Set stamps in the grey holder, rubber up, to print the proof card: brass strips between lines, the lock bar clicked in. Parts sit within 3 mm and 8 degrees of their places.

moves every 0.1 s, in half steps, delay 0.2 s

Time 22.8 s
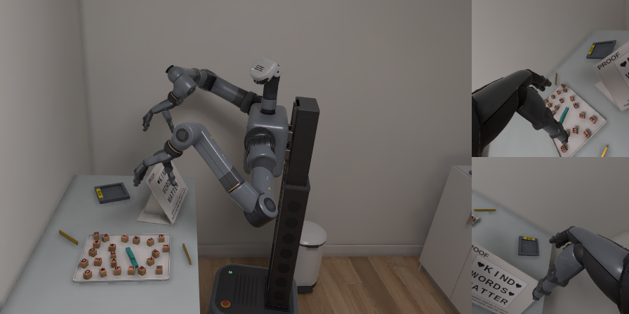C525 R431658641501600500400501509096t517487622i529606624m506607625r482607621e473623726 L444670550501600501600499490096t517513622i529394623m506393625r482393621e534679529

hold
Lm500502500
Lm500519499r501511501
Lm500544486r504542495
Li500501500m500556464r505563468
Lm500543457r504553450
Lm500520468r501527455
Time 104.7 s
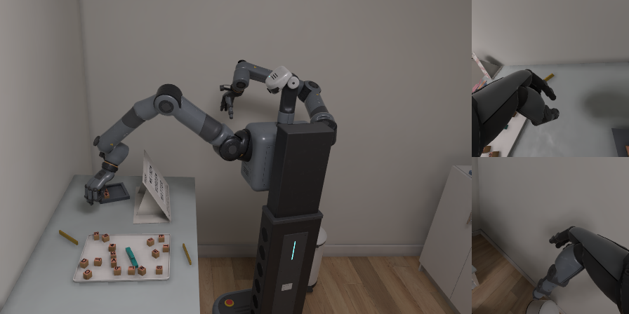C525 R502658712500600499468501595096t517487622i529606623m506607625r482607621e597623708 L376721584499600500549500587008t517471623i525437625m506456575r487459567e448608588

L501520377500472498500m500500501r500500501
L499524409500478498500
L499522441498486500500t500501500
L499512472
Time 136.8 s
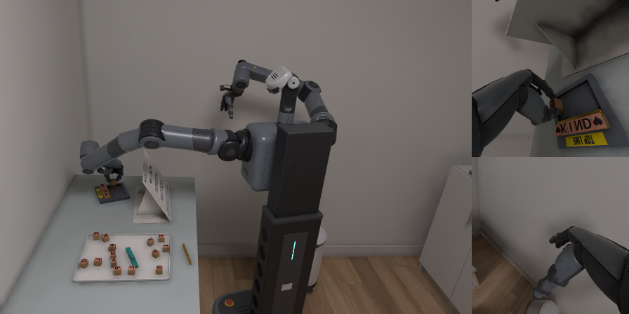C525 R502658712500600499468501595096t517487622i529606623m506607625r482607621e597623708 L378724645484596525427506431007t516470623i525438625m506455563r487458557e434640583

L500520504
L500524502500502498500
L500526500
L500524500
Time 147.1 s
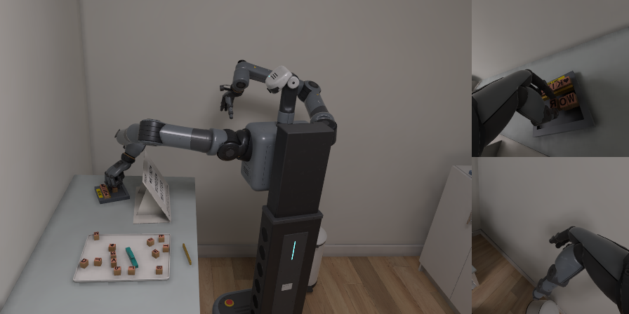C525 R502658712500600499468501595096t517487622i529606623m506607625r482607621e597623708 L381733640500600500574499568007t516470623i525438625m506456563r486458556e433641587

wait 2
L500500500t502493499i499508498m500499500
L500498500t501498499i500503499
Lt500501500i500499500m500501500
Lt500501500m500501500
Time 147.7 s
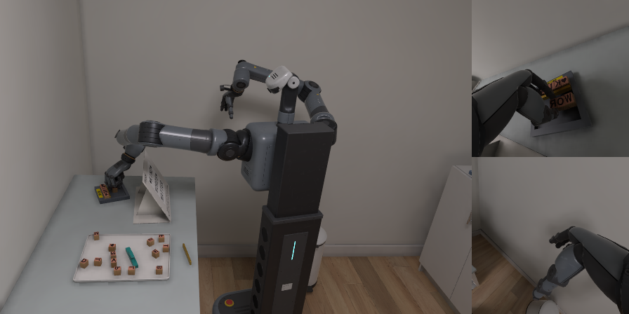C525 R502658712500600499468501595096t517487622i529606623m506607625r482607621e597623708 L381733641500600500574500568008t516471623i525438625m506456563r486458556e433642587

Lt500501500i500498500
L500498500t500502500i500498500
L500494500t500504500i500496500
L500486500t500503500m500500501r500500501
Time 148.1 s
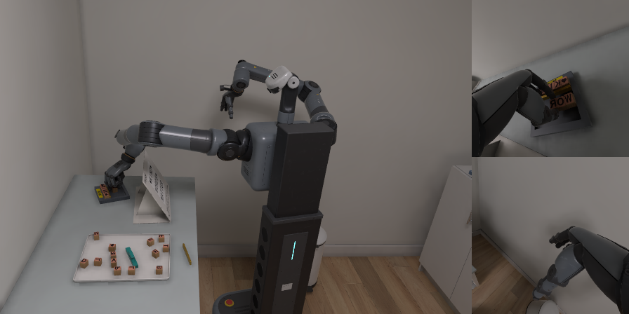C525 R502658712500600499468501595096t517487622i529606623m506607625r482607621e597623708 L381733641500600500574500568010t516472623i525436625m506456563r486458556e433642587

L500466498i500497500m500500505r500501505
L501450492i500498500m500500506r500502506
L504448470500496500500m500500506r500502507
L507456442500490500500t500501500m500500506r500501505
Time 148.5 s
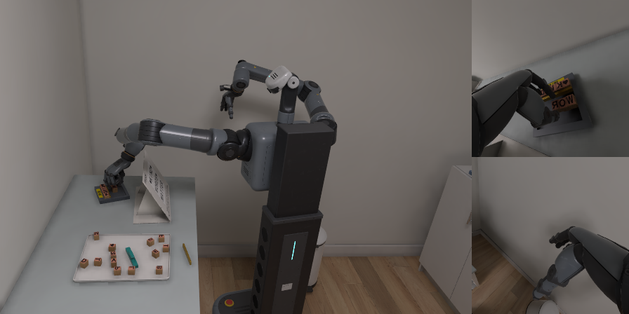C525 R502658712500600499468501595096t517487622i529606623m506607625r482607621e597623708 L381728641500600500574500568015t516475623i525432625m506457566r487459559e434637586

L511474409500486500500m500500505r500500504
L512490385500482500500m500500504
L514496371500480498500
L514496369500478498500
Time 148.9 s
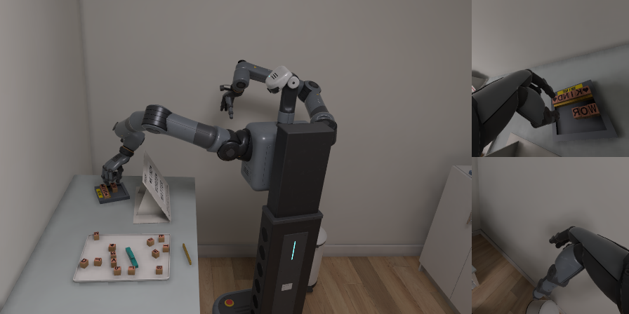C525 R502658712500600499468501595096t517487622i529606623m506607625r482607621e597623708 L382721626499600500568500573016t516476623i526431625m506457573r487460566e442619584

L514498367498478498500
L514498369498478498500
L514498367500480500500
L513498367500480500500
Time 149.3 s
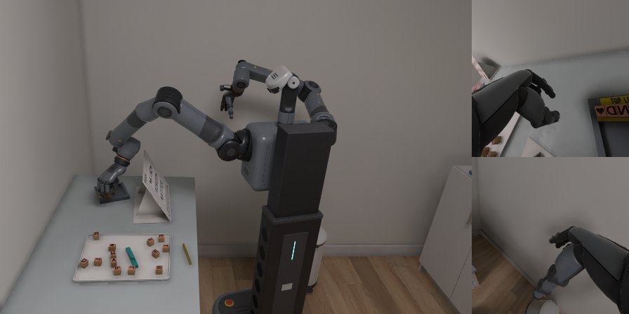C525 R502658712500600499468501595096t517487622i529606623m506607625r482607621e597623708 L385720598500600500556500583016t516476623i526431625m506457575r487460566e450607584

L514498369500478498500
L514498369500478500500
L514500369498480500500
L514498369498480500500
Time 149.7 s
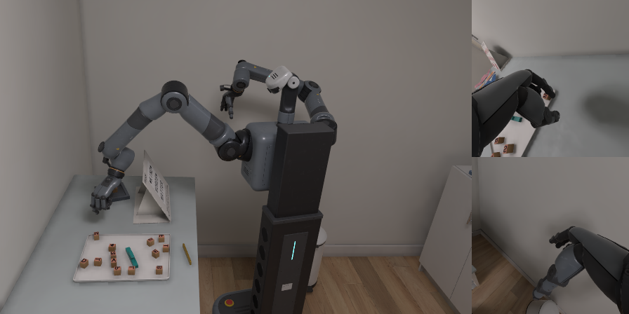C525 R502658712500600499468501595096t517487622i529606623m506607625r482607621e597623708 L388720569500600501542499591016t516476623i526431625m506457575r487460566e454603582

L514498369500478500500
L514500369500478500500
L513510375500480500500
L512518385498482500500
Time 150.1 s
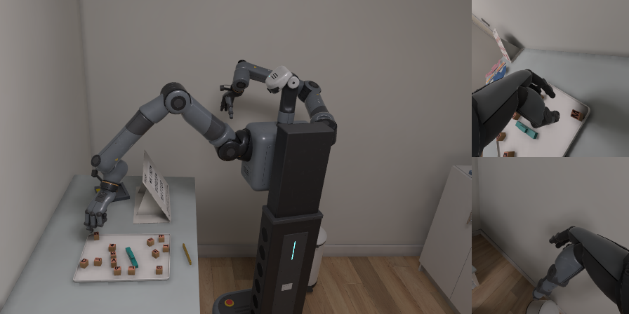C525 R502658712500600499468501595096t517487622i529606623m506607625r482607621e597623708 L391720538500600501525499597016t516476623i526431625m506457575r487460566e454605577

L509522414498488500500
L507520446500492500500
L503512474
hold
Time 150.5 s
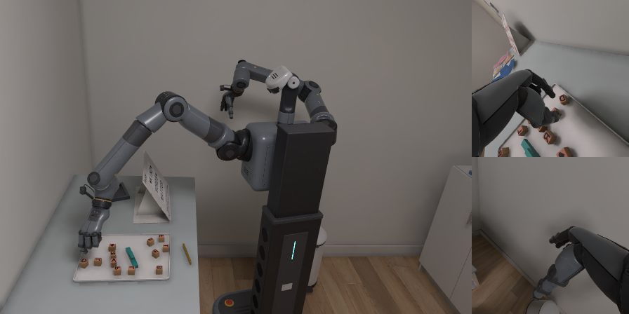C525 R502658712500600499468501595096t517487622i529606623m506607625r482607621e597623708 L393724519500600500516499599016t516476623i526431625m506457575r487460566e451611573

L502498500
hold
L500500500
L494506497
